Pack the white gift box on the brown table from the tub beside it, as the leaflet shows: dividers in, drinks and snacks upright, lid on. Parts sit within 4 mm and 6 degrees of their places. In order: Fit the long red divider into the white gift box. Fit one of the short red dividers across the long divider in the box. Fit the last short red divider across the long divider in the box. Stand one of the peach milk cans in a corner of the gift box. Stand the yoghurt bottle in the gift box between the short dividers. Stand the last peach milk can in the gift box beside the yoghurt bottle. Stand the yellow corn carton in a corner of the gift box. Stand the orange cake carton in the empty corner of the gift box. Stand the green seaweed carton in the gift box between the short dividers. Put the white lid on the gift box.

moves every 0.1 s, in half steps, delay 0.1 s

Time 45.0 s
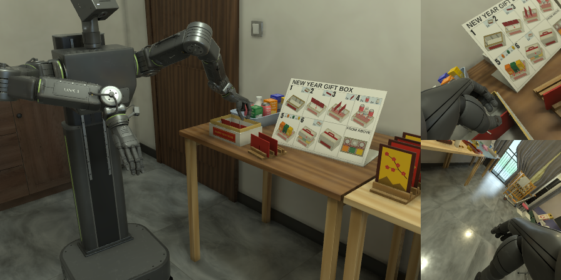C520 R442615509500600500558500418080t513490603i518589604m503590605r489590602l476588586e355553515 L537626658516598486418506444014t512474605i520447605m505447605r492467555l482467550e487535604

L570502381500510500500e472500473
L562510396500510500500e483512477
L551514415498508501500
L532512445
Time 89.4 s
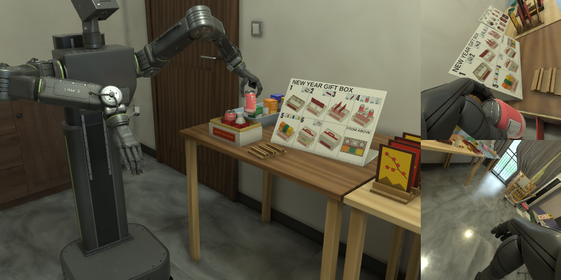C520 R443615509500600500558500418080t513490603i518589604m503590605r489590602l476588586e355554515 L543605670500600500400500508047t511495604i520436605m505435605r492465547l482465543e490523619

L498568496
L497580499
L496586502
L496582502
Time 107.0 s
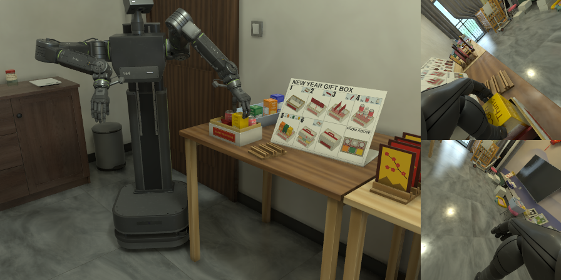C520 R390615632500600500504500400080t513490603i518589604m503590605r489590602l476588586e320553684 L530625659500600500437500577047t513492604i520432605m505432605r491465547l482466543e466529688

L499526503t500497500i500501500m500501500
Lt500501500i500499500m500499500r500501500l500501500
Lt500501500i500499500r500501500l500501500
Lt500502500i500498500m500498500
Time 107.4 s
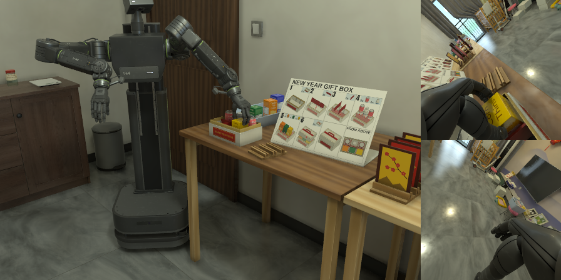C520 R390615632500600500504500400080t513490603i518589604m503590605r489590602l476588586e320553684 L530631659500600500437500577049t513493604i520431605m505431606r491465548l482465543e466535686

Lt500502500i500498500m500498500
Lt500503500i500497500m500497500
Lt500502500m500497500r500500501l501500501
L499494503t500501500r500500503l500500502
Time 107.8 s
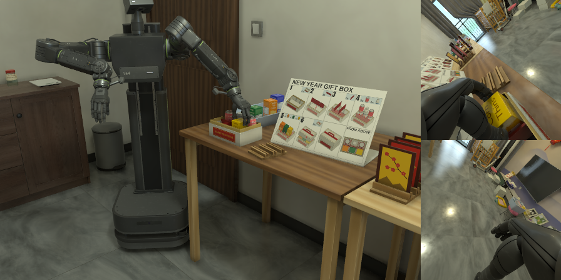C520 R390615632500600500504500400080t513490603i518589604m503590605r489590602l476588586e320553684 L530631659500600500437500577055t513495604i520428605m505428605r491466548l481466543e466535686

L499474503r500501503e509472514
L503450505500502500500t500502500i499497500m500497500r500500505l501501505e511450524
L512432525m500497500r500500504l501501504e518436534
L526428550501506502500i500497500r500500503e524436537
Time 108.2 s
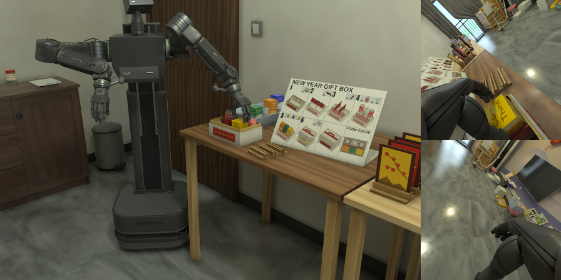C520 R390615632500600500504500400080t513490603i518589604m503590605r489590602l476588586e320553684 L530626659500600500437500578059t513497605i520425605m505425605r492466552l482467547e466531687

L544440581501506502500r500500502l500500502e539448537
L557456604501508502500e555462534
L567472619500506500500r500500501e569476530
L570484626500506500500e578486530
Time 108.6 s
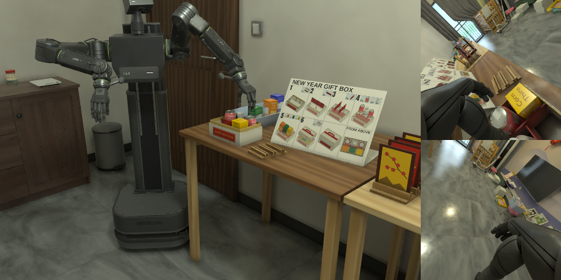C520 R390615632500600500504500400080t513490603i518589604m503590605r489590602l476588586e320554684 L538616673500600500440500580061t513498605i520423605m505424605r492466555l482467550e472521694

L568492627500506500500e586494533
L568496627500506500500
L568498627502506499500
L568502627502504499500
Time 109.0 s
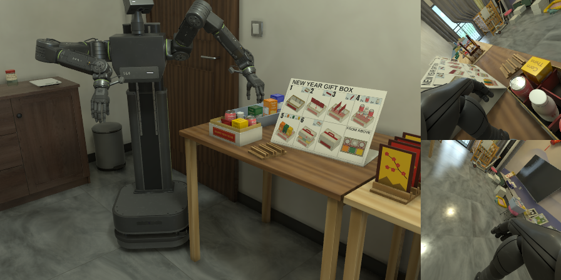C520 R390615632500600500504500400080t513490603i518589604m503590605r489590602l476588586e320554684 L549615695500600499443500582062t513498605i520423605m505424605r492466555l482467550e487519700

L568504627502504499500
L570508626500504500500
L570510626500506500500
L567512625
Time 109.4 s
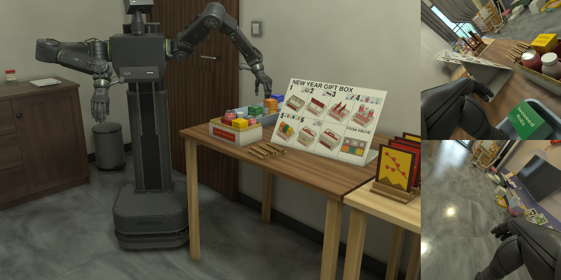C520 R390615632500600500504500400080t513490603i518589604m503590605r489590602l476588586e320554684 L561616716499600500445500584062t513498605i520423605m505424605r492466555l482467550e503522708

L567514625501504497500
L564514623501504497500
L555514604e564528576
L542512580502504499500e549516572
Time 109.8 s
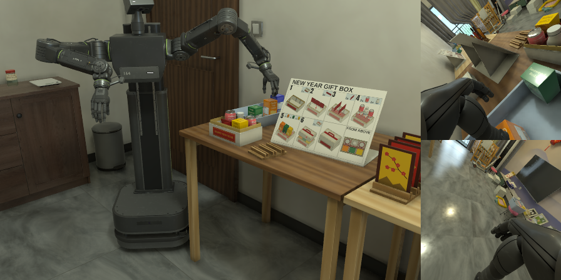C520 R391615632500600500504500400080t513490603i518589604m503590605r489590602l476588586e320554684 L573618738500600500448500585062t513498605i520423605m505424605r492466555l482467550e518529720

L523508549e527504549
hold
hold
hold
